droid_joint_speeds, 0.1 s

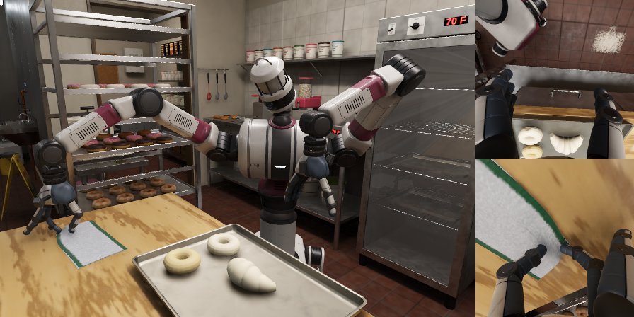R joints 158 36 -28 67 -4 -63 38, 547 -641 918, 0 3 -100, 16 -99 -3, 21, tips 0 -22 145, 23 95 135, 0 16 144, -23 99 132. L joints 169 22 50 121 138 61 111, 449 91 999, 0 0 -100, 71 70 0, 126, tips 0 76 145, 23 -74 147, 0 -74 147, -23 -74 147. Torso joints 113. Camera 1336 -10 1350, -96 -13 -24, -13 99 0

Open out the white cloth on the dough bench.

[-0.01, 0.01, 0.00, -0.06, 0.00, -0.04, -0.01, 0.65, 0.000, -0.018, -0.003, 0.000, 0.000, 0.000, 0.000, 0.028, 0.002, 0.000, 0.000, 0.000, 0.00, 0.00, 0.00, 0.00, 0.00, 0.00, 0.00, 0.00, 0.000, 0.000, 0.000, 0.000, 0.000, 0.000, 0.000, 0.000, 0.000, 0.000, 0.000, 0.000, 0.000]
